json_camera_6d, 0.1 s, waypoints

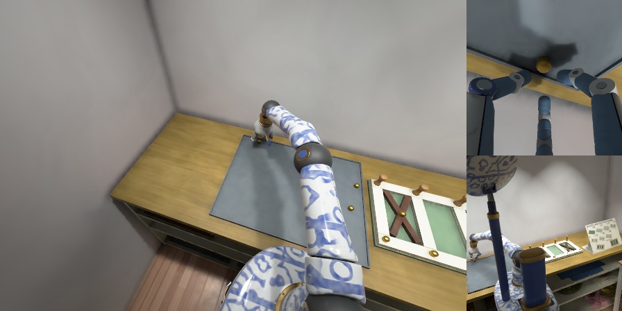R 135 -99 1017, -6 33 94, -94 -33 5, 37, tips 0 -27 147, 23 13 147, -23 14 147. Base. Camera 776, 0 -63 -78
{"arm": {"position": [0.135, -0.099, 1.017], "rotation": [-0.333, 0.882, -0.333, -0.941, -0.335, 0.054], "gripper": 0.037, "thumb": [0.000, -0.027, 0.147], "index": [0.023, 0.013, 0.147], "middle": [-0.023, 0.014, 0.147]}, "base": [0.000, 0.000, 0.000]}

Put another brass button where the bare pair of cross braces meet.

{"arm": {"position": [0.135, -0.089, 1.030], "rotation": [-0.334, 0.882, -0.332, -0.940, -0.336, 0.054], "gripper": 0.033, "thumb": [0.000, -0.024, 0.147], "index": [0.020, 0.011, 0.147], "middle": [-0.020, 0.012, 0.147]}, "base": [0.000, 0.000, 0.000]}
